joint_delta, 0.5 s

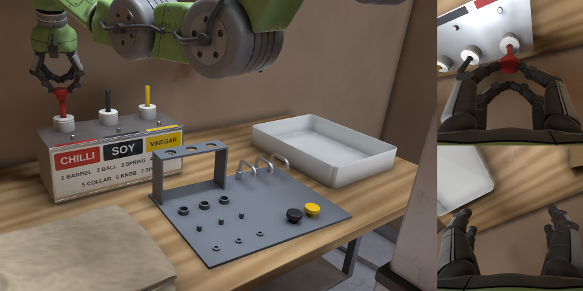R joints 3 71 13 5 145 109 75, 719 -232 257, 0 0 -100, 39 92 0, 126, tips 18 -74 147, 18 74 147, -18 74 147, -18 -74 147. L joints 15 29 47 34 48 -116 -82, 692 314 258, 29 -9 -95, 31 95 0, 27, tips 18 20 146, 18 -23 146, -18 -5 141, -18 5 141. Torso joints 820. Base. Camera -247 537 501, 74 -55 -39, -57 -82 6

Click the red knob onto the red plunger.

R500503494503500499501500 L499503496499497502498506t500504500i500497501m500498501r500502501 B500500500
